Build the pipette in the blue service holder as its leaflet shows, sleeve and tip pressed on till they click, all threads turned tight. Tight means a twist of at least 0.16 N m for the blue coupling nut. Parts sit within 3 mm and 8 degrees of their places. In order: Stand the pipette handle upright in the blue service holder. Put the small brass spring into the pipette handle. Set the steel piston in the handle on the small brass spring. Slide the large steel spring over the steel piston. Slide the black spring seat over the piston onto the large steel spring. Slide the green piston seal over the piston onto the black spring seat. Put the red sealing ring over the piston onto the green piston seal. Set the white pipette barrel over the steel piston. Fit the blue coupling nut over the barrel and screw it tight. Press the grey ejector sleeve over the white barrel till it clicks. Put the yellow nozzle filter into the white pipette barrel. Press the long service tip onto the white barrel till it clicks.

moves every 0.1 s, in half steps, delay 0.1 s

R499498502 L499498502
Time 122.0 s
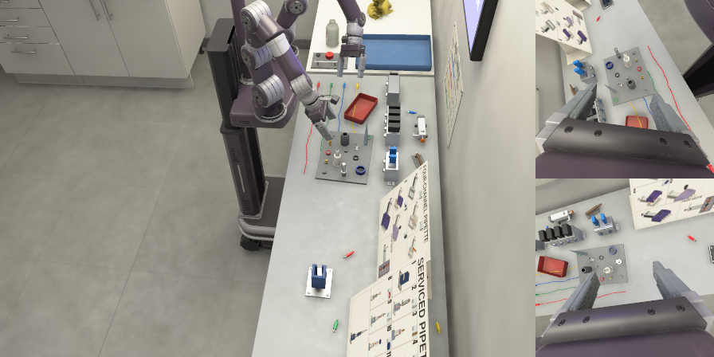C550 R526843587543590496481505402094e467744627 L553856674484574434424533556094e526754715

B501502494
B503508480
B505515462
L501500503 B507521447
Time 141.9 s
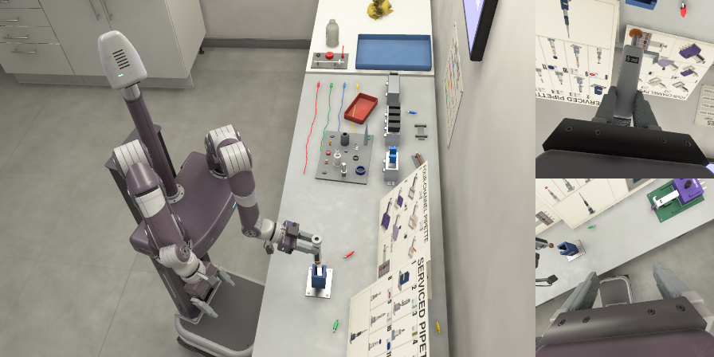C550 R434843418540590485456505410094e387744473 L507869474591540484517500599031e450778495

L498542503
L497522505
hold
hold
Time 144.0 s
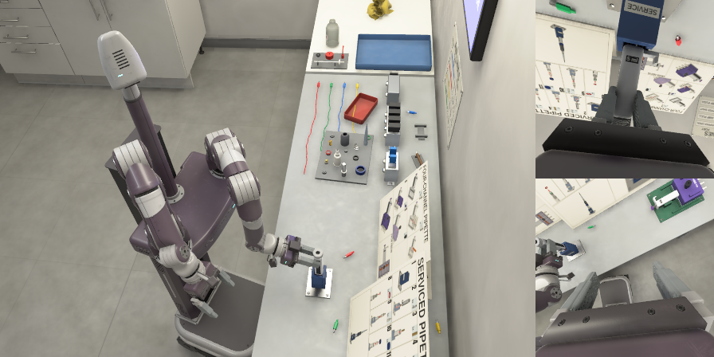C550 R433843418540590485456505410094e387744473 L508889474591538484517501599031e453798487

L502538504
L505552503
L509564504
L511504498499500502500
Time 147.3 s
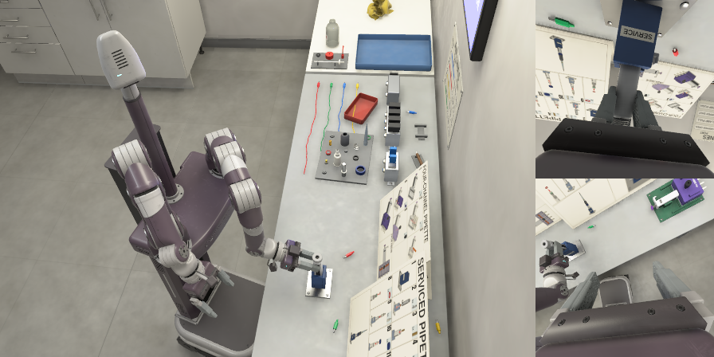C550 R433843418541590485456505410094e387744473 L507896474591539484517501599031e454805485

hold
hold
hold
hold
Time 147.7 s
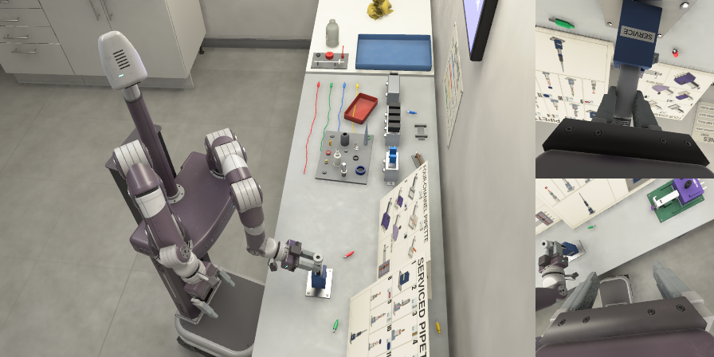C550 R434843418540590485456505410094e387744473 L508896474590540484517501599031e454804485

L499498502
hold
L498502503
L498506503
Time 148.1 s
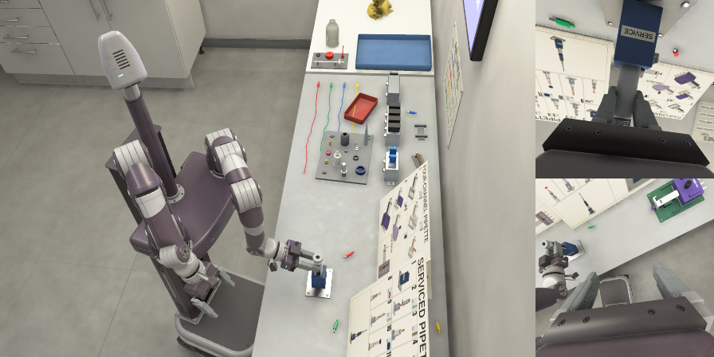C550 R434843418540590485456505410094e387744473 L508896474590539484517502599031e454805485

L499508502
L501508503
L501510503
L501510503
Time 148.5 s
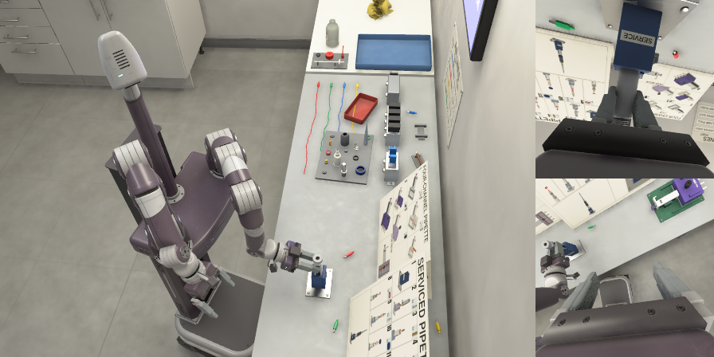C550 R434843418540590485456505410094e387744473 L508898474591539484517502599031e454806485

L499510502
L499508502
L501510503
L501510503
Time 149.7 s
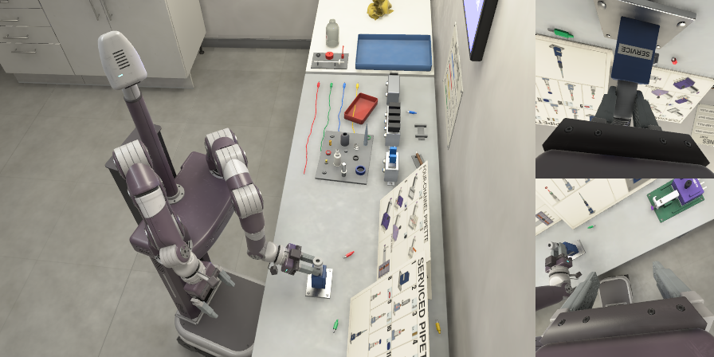C550 R434843418540590485456505410094e387744473 L508902474591539484517502599031e454810484

hold
L501498503
hold
hold
hold
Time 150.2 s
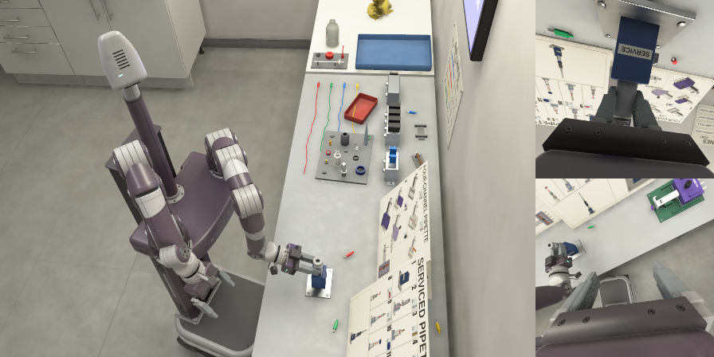C550 R434843418540590485456505410094e387744473 L508902474590539484517502599031e454810484

L499498502
hold
L499500502500500500525
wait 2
L501498503
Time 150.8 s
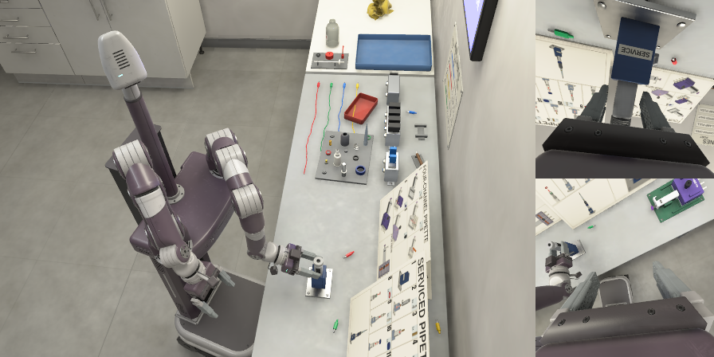C550 R434843418540590485456505410094e387744473 L507902474590539484517501599056e454810484

hold
hold
hold
hold
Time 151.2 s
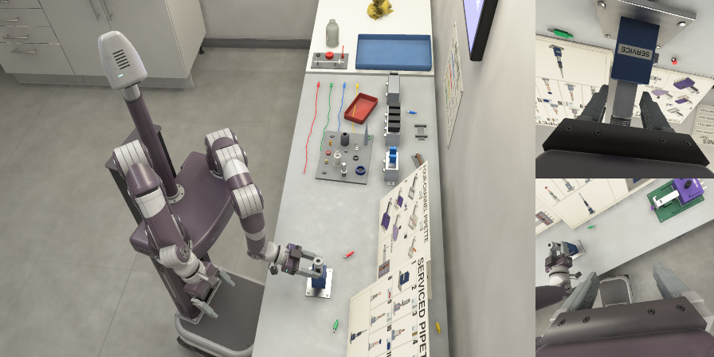C550 R434843418540590485456505410094e387744473 L508902474590539484517501599056e454810484

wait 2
L499464502
L501430506
L510408514496494502500
L523410527495488504500
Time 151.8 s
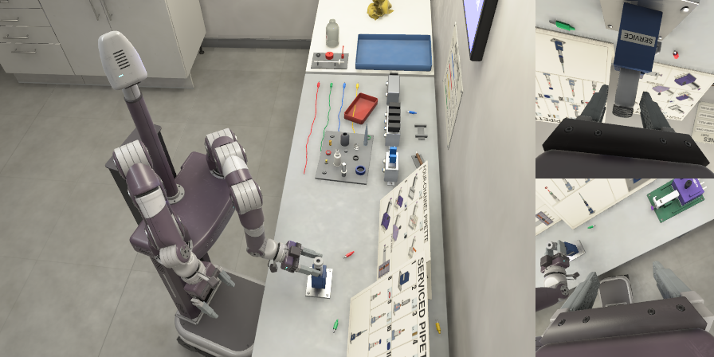C550 R434843418540590485456505410094e387744473 L508896474590540484517501598056e454804486

L544438553490476508500
L563472579484464513500
L570492593480458515500
L567496598479456513500
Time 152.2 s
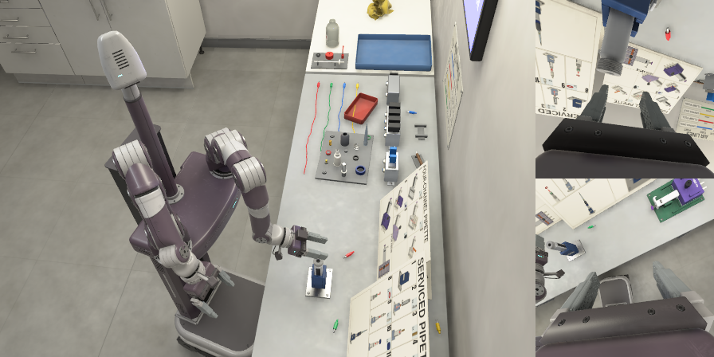C550 R433843418540590485456505410094e387744473 L516883484589544495502509600056e460789494

L559496602479456513500
L553494603478456512500
L547496606478456512500
L542496610477454509500
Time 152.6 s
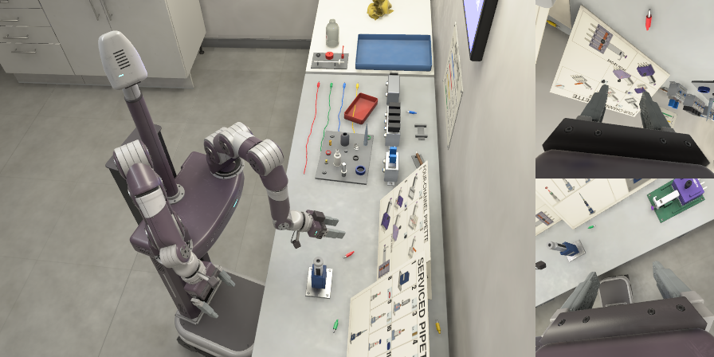C550 R434843418540590485456505410094e387744473 L529882504583554514471522593056e472783505

L534498610477454509500
L530498609476454508500
L525498613475454505500
L519498614475454505500
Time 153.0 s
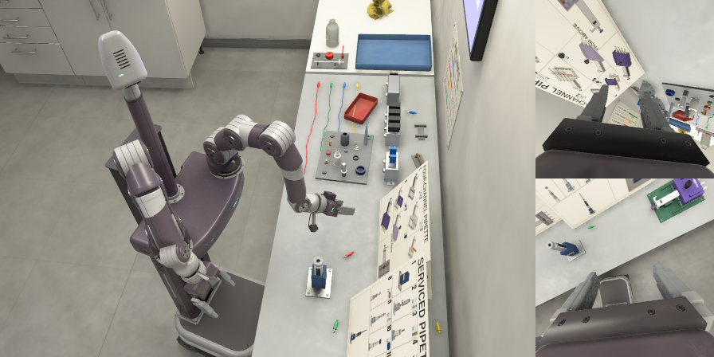C550 R434843418540590485456505410094e387744473 L537882527572563529441534574056e481779519

L512500614475452505500
L508498614474452502500
L501498614476452500500
L496498613475452498500
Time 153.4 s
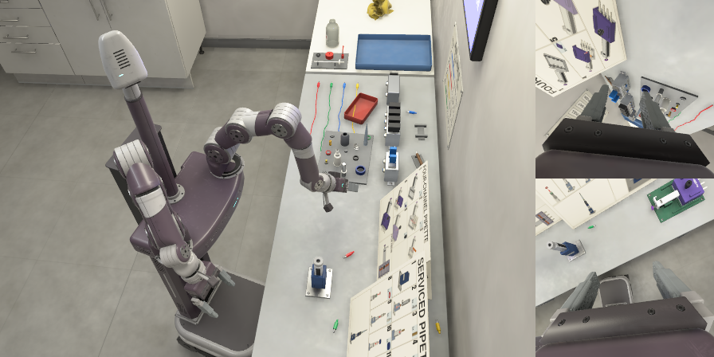C550 R434843418540590485456505410094e387744473 L541882550559571539421543543056e486775535

L490498611475452498500
L486500611475450498500
L481500610475450495500
L477498610476450493500
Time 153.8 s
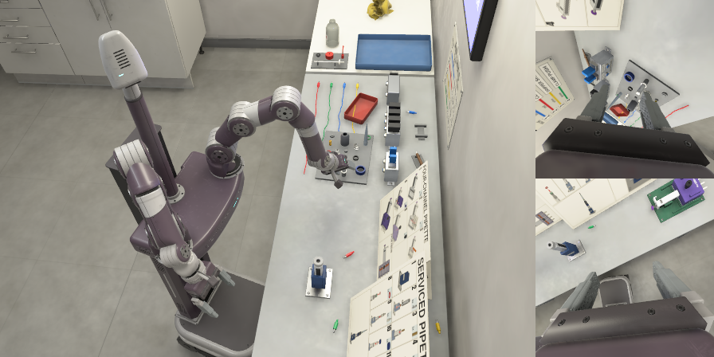C550 R434843418540590485456505410094e387744473 L540883574545578543412548505056e488773551

L469498607477450492500
L466500605477452492500
L460500603477450492500
L458498602478450490500
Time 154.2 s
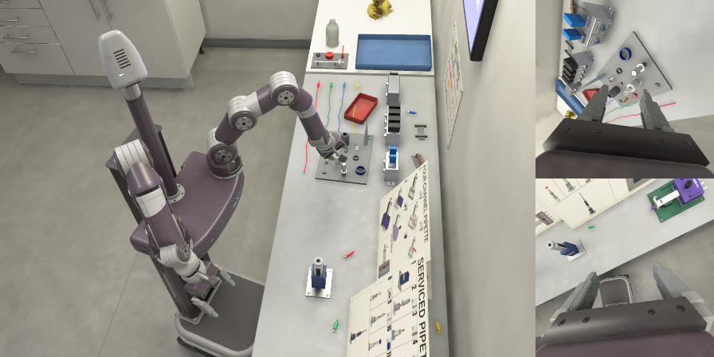C550 R434843419540590485456505410094e387744473 L534883597535584542420550466056e486771567

L453498598479452488500
L447500597478450485500
L443500592480452487500
L440498590481452485500
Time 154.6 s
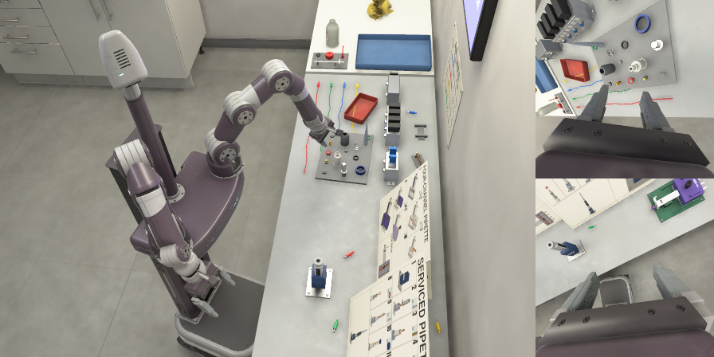C550 R434843419540590485456505410094e387744473 L525883618527588538443547433056e480770581

L435498589481450485500
L430498586482450483500
L428498582483452482500
L426498578483454482500
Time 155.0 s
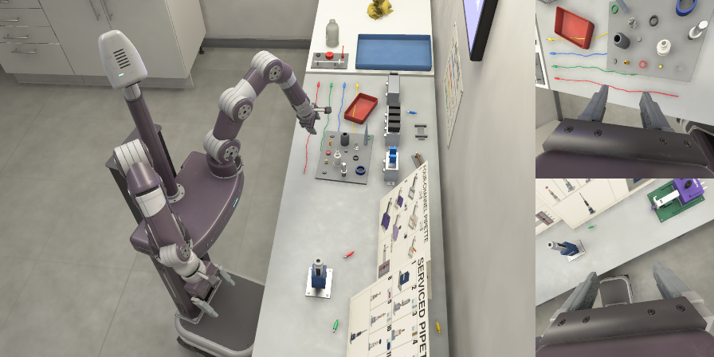C550 R434843419540590485456505410094e387744473 L511883637525591534476540412056e471771594

L421498574485454483500
L417498569486454481500
L415496566488454482500
L411496563489454481500
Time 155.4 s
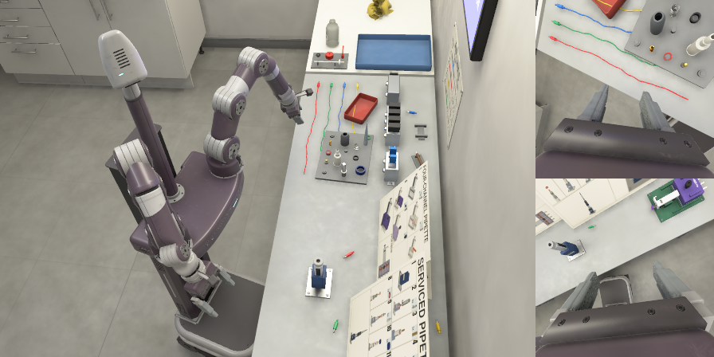C550 R434843419540590485456505410094e387744473 L495883653526591532511530405056e459772603

L409498559489456481500
L407496556490456479500
L403496551492456480500
L402496545492458480500
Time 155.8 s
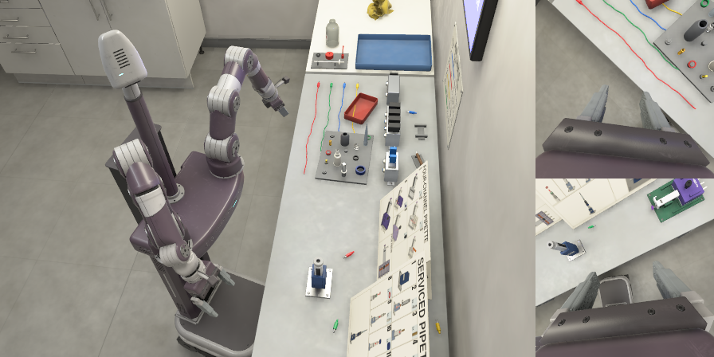C550 R434843419540590485456505410094e387744473 L476883666529590533545517412056e447774610

L404496539493460481500
L413496533495464482500
L428498524496470485500
L449498514497480491500
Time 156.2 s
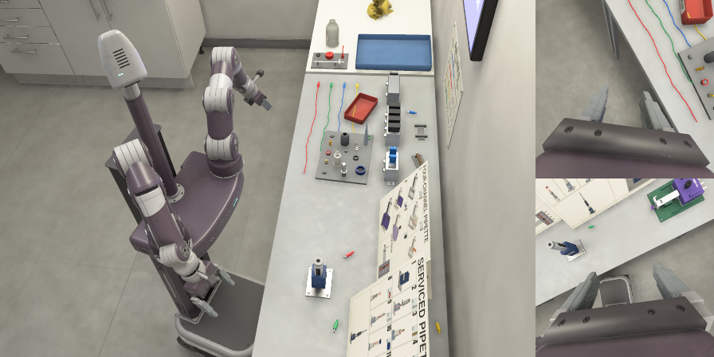C550 R433843419540590485456505410094e387744473 L456883675532587537569504428056e434775613

L474498507499490497500
L492498502500496500500
hold
L502498497
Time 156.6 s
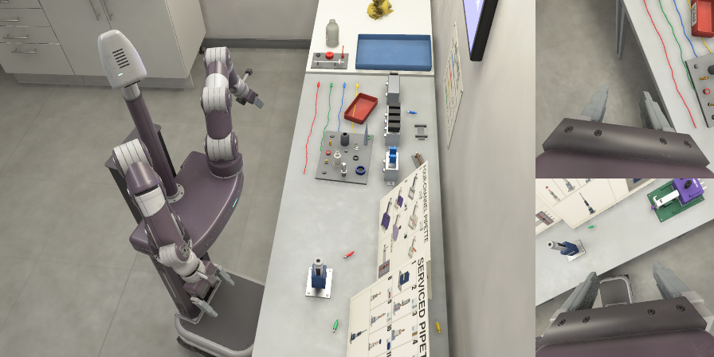C550 R433842419540590485456505410094e387744473 L449883677533586538576500435056e429776615

hold
hold
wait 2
L501498496
L502496494
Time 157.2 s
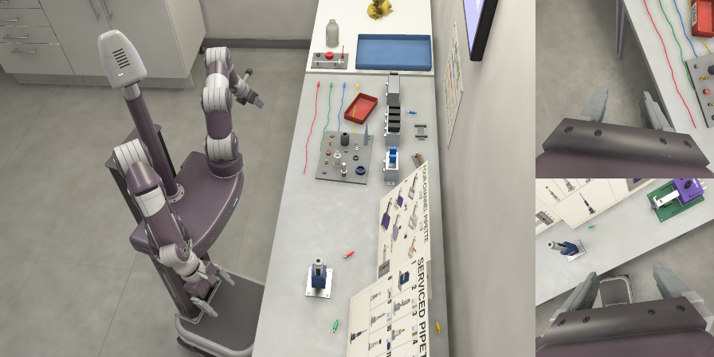C550 R433843419540590485456505410094e387744473 L449883677533586538576500435056e430776615

hold
hold
hold
B501500499
B507503493
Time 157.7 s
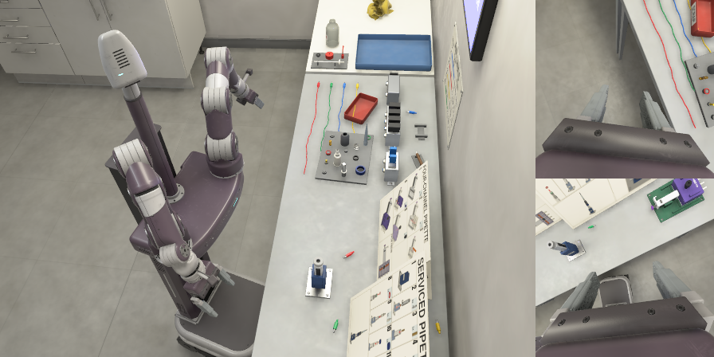C550 R433843419540590485456505410094e387744473 L450883676533586538576500435056e430776614

B520508482
B535513470
B547516459
B554519452
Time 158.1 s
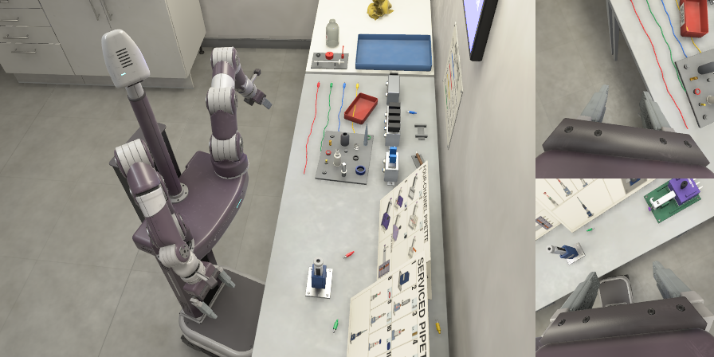C550 R435842417540590483452505412094e393744472 L463882673535586537573499432056e442776612

B557520450
B555519452
B550517456
B539514464
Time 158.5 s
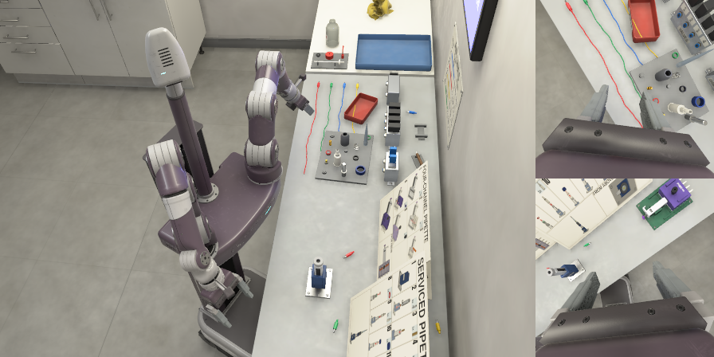C550 R447843409537590478440505420094e410744471 L510883659539587532563500422056e478776601

B526509476
B511504489
hold
hold
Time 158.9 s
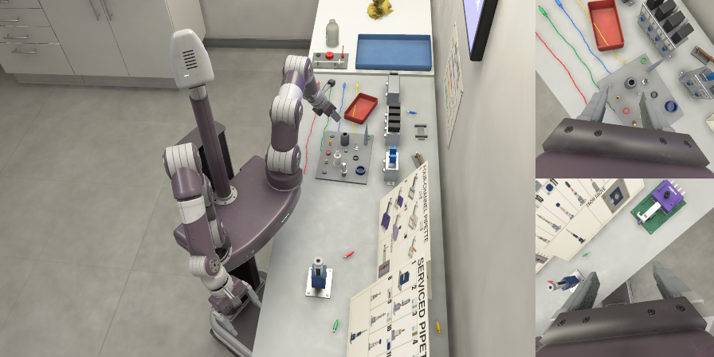C550 R451843403535591475434505425094e419744468 L533883648541587529557501418056e496776593

hold
hold
hold
hold
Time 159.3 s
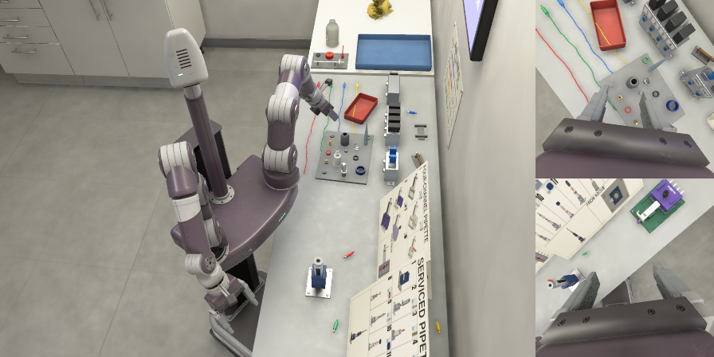C550 R449842404535590475434505425094e419744469 L531883649542586529557500418056e496776594

hold
hold
hold
hold
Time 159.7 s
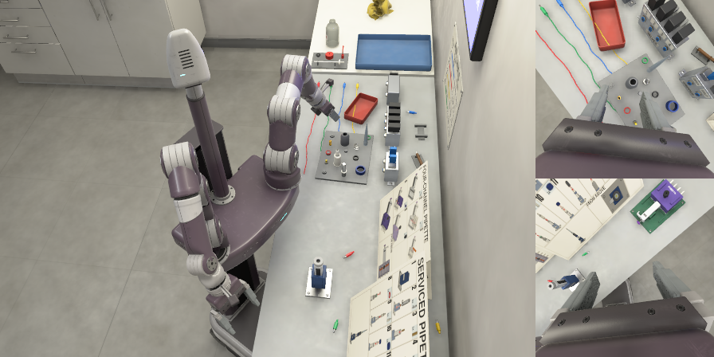C550 R450843404535590475434505425094e419744469 L532883649541586529557500418056e496776594

R493510478488484514500 L502530497500506500469
R485518458479468527500 L502564497500512500500
R483520450473458533500 L502590497500516500500
R487516448472458531500 L502598497500516500500
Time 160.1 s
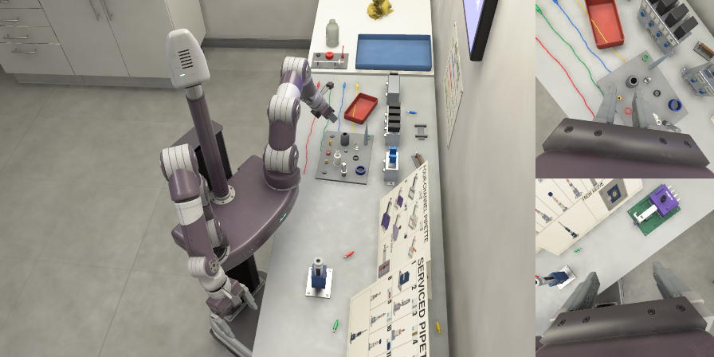C550 R448844400530591472443494418094e419744465 L532889649542587527554500416025e497781597

R493512447472458531500 L501598498500512500500
R499508441471458529500 L499588497
R507504440469456528500 L499570497503502499500
R513502438469456528500 L499548497
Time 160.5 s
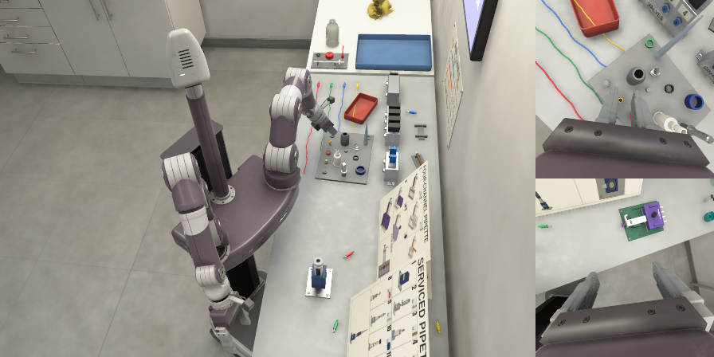C550 R446847390520590462474467409094e422745458 L532909648544587522546499411025e497798603

R520500441470454526500 L498526499
R526496443469454525500
R531492446468454522500
R539488446467454521500
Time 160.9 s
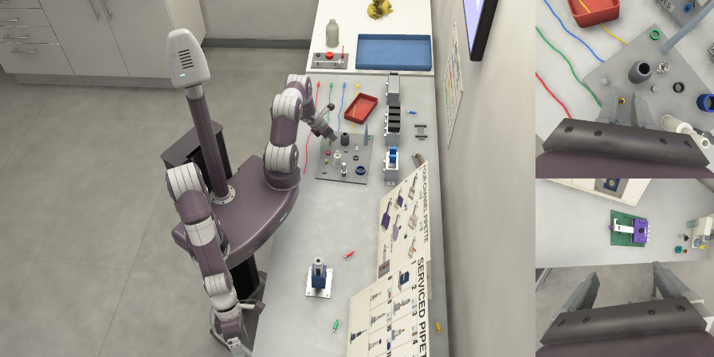C550 R450847378518584449511447416094e425746451 L532916648545587523546500411025e498805604

R547484448466454518500
R554484452466454518500
R560484458467452516500
R563484463467452516500
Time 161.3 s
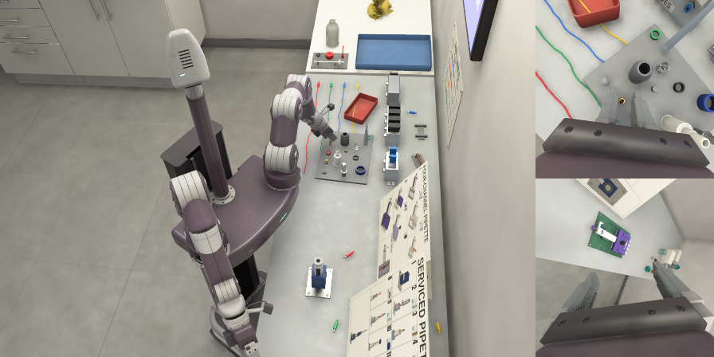C550 R459844368525574438544434439094e428749445 L532916648545587523546500411025e498805604

R566482470467452516500
R570480475466452515500
R574480480465452513500
R578482488465452513500
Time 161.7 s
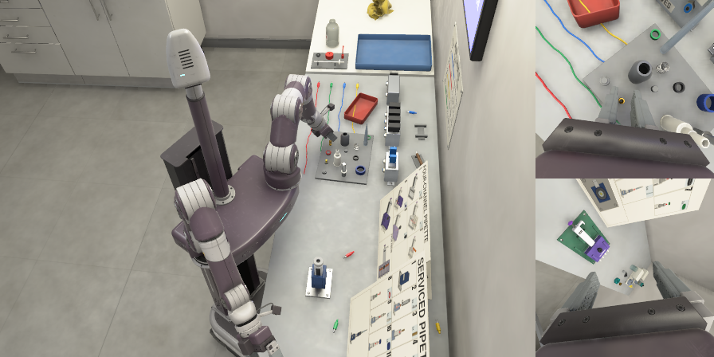C550 R473841362539563433567430474094e431751440 L532916648545587523546500411025e498805604

R580484496467452514500
R580486503468450512500
R579490512469450510500
R579494519469450510500
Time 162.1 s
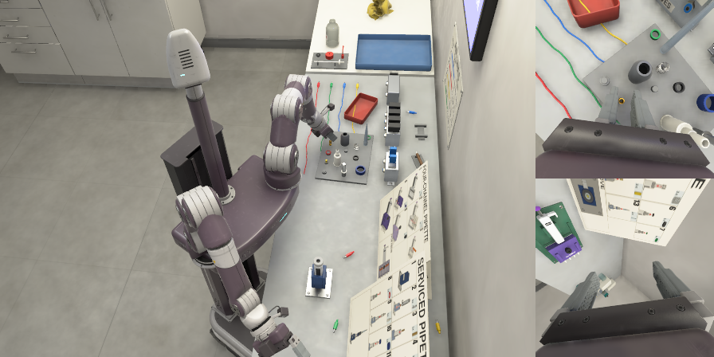C550 R489837361557552436575436515094e435754436 L532916648545587523546500411025e498805604

R579496526469448510500
R576500534471446511500
R573504542472448510500
R571504545473448508500
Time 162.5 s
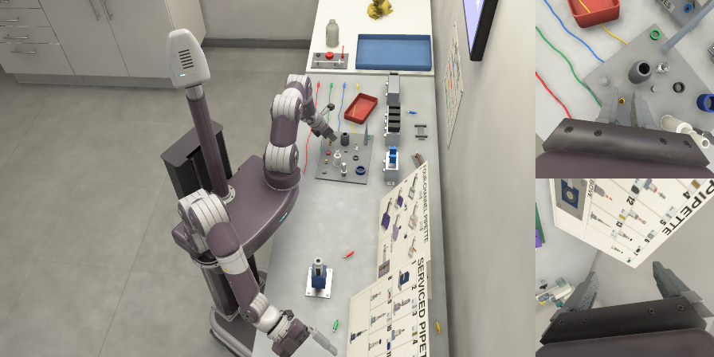C550 R505837366574544449567450554094e440757432 L532916648545587523546500411025e498805604

R568508553473446508500
R560510557473446508500
R555514561474446507500
R550518565474444507500
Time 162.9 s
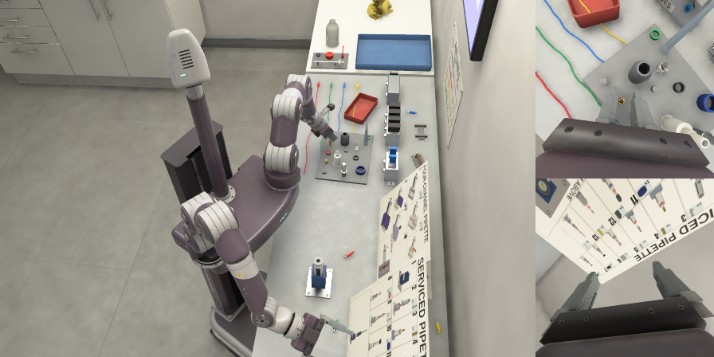C550 R519838377586541470544467583094e444760429 L532916648544587523546500411025e498805604

R544520571477444506500
R537522573477444506500
R529526575478444504500
R523528576478444504500
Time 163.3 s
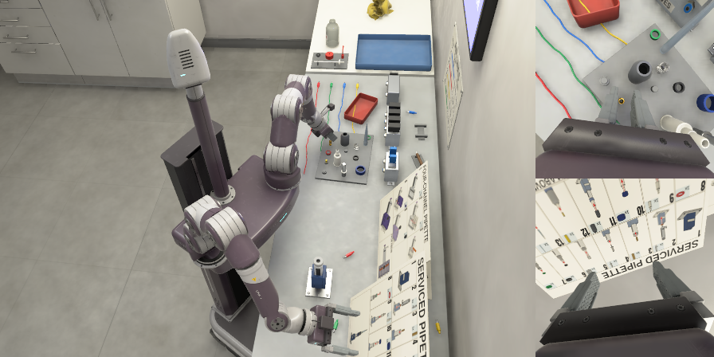C550 R529842391590543498510484598094e449764426 L532916648544587523546500411025e498805604

R515530578481442504500
R507532575482442505500
R498534574482442505500
R491536571484444506500
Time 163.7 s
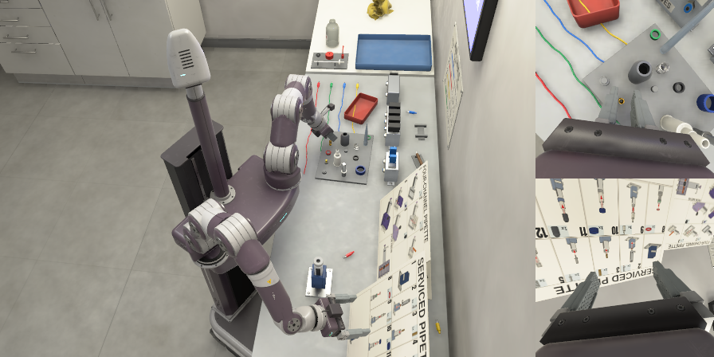C550 R533848407584547527470498595094e455768424 L532916648544587523546500411025e498805604

R483536568487442505500
R475538565487442505500
R470536559487442505500
R463536555489442505500
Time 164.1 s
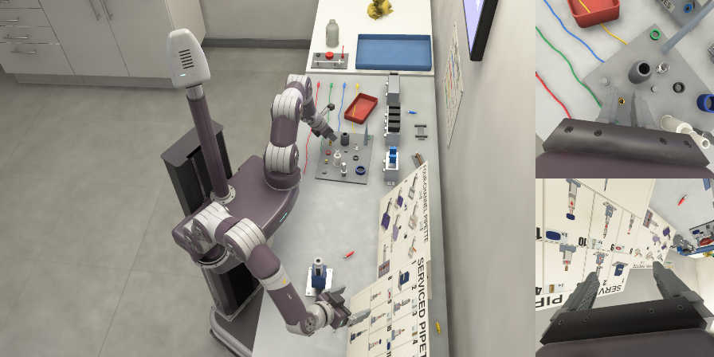C550 R530856422565554553434506575094e460772423 L532916648544587523546500411025e498805604

R458536549491442506500
R450536541492442509500
R446532534493442510500
R445530528495444511500
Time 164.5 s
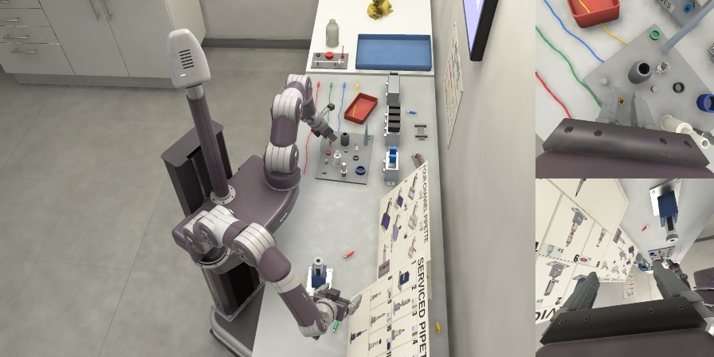C550 R521864432537561570409507541094e465777423 L532916648544587523546500411025e497805604

R446528519495446511500
R451522512496452509500
R468512505498470506500
hold
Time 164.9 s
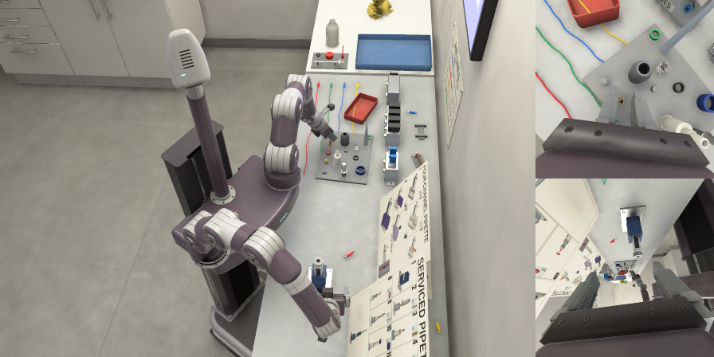C550 R510869437504565576400501504094e471782423 L532916648544587523546500411025e497805604

hold
hold
hold
hold
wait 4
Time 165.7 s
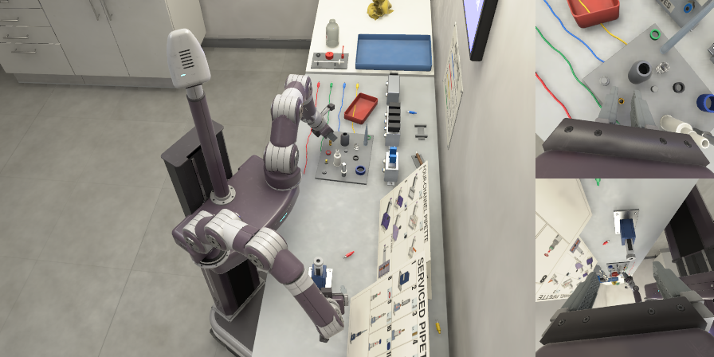C550 R509870437500565576400500499094e471783423 L532916648544587523546500411025e497805604

hold
R496498499 L497498501
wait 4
L500498500
hold
hold
hold
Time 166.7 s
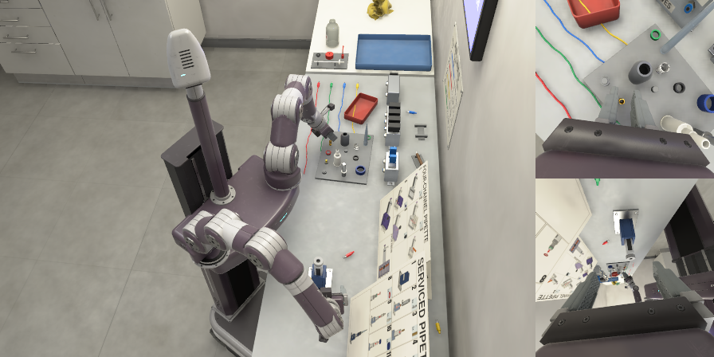C550 R509870437500565576400500499094e471783423 L532916649544587523546500411025e497805604

L496508499
L494520498
L496522499
L497516501
L498508499
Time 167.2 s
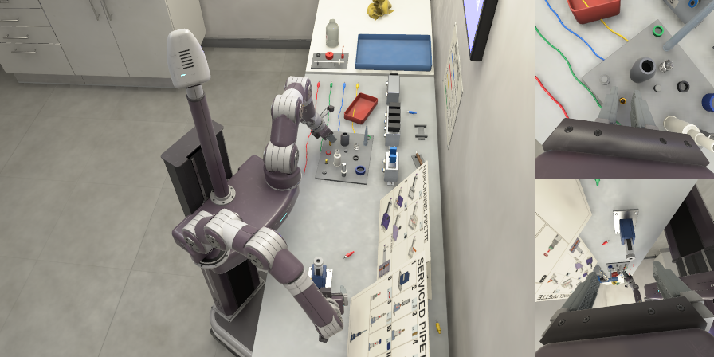C550 R509870437500565576400500499094e471783423 L532920649545587523546500411025e497808605

R498498499 L498502499
hold
L498498499500500500484
hold
